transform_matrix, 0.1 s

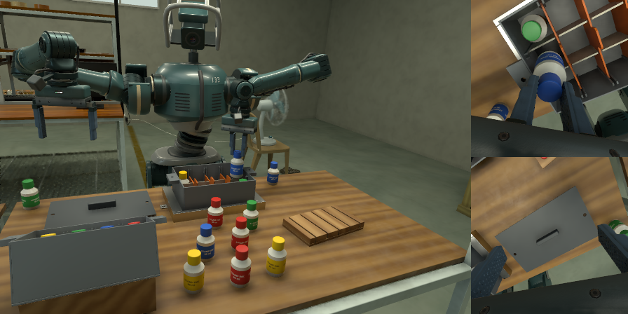R 388 -412 275, 0 -1 -100, -29 -96 1, 110. L 320 83 173, 0 1 -100, -65 -76 0, 27. Base. Camera 1243 -317 492, -87 37 -32, 37 93 6
right matrix: 0.958 -0.288 -0.003 0.388 -0.288 -0.958 -0.010 -0.412 0.000 0.010 -1.000 0.275; gripper: 0.110
left matrix: 0.764 -0.646 -0.003 0.320 -0.646 -0.764 0.006 0.083 -0.006 -0.003 -1.000 0.173; gripper: 0.027
base: 0.000 0.000 0.000

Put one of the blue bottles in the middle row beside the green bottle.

right matrix: 0.958 -0.288 -0.002 0.388 -0.288 -0.958 -0.010 -0.412 0.001 0.011 -1.000 0.274
left matrix: 0.764 -0.645 -0.005 0.320 -0.645 -0.764 0.004 0.083 -0.006 0.000 -1.000 0.134; gripper: 0.021
